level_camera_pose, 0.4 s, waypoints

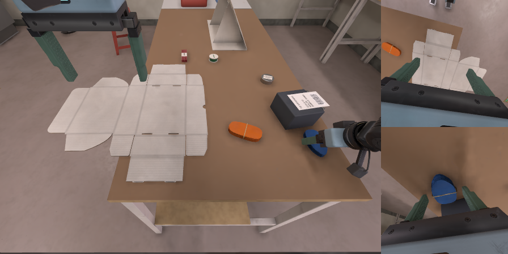R 414 460 305, 0 88 48, -100 0 0, 80. L -140 166 247, 0 100 0, -100 0 0, 110. Base. Head 0 52. Camera 485, 0 78 62, 100 0 0
R603615326500588548400500500080 L465542312500600500400500500110 B500500500 E500500

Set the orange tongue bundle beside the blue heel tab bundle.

R602601326499588547400500498080
